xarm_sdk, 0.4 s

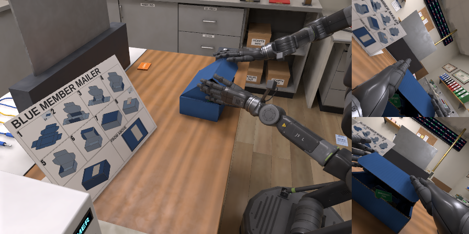R 444 -56 111, 43 24 -87, 84 25 48, 29, tips 56 104 75, 27 142 99, 3 154 102, -18 145 97, -40 123 85. L 417 100 160, 55 -83 8, -83 -56 -1, 30, tips 56 -104 75, 27 -144 96, 4 -153 102, -17 -140 103, -39 -123 85. Base. Camera 142 959 637, 40 -70 -59, -87 -50 0
right.set_servo_cartesian([443.9, -55.5, 111.2, 151.1, -5.4, 109.3])
right.set_gripper_position(257)
right.move_thumb(56.0, 103.7, 74.5)
right.move_index(26.6, 141.6, 98.7)
right.move_middle(3.0, 154.0, 101.8)
right.move_ring(-17.7, 144.6, 97.1)
right.move_little(-39.8, 122.6, 85.2)
left.set_servo_cartesian([416.5, 99.7, 160.2, -5.8, -85.3, 129.6])
left.set_gripper_position(262)
left.move_thumb(55.8, -103.7, 74.7)
left.move_index(26.9, -143.6, 96.5)
left.move_middle(4.1, -152.9, 102.1)
left.move_ring(-17.2, -140.4, 103.1)
left.move_little(-39.4, -123.0, 85.3)
base.move(0.0, 0.0, 0.0)

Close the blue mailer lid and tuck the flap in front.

right.set_servo_cartesian([440.7, -29.7, 111.3, 151.6, -0.2, 109.7])
right.set_gripper_position(271)
right.move_thumb(56.1, 104.1, 74.8)
right.move_index(26.5, 143.7, 96.6)
right.move_middle(4.6, 154.7, 101.0)
right.move_ring(-17.8, 144.7, 97.0)
right.move_little(-39.7, 122.0, 86.0)
left.set_servo_cartesian([442.1, 117.1, 163.8, -158.8, -83.2, -75.0])
left.move_thumb(55.1, -104.1, 74.9)
left.move_index(26.8, -143.3, 96.9)
left.move_middle(4.2, -153.0, 102.0)
left.move_ring(-18.5, -143.2, 99.3)
left.move_little(-39.3, -123.0, 85.4)
base.move(0.1, 0.2, 0.0)
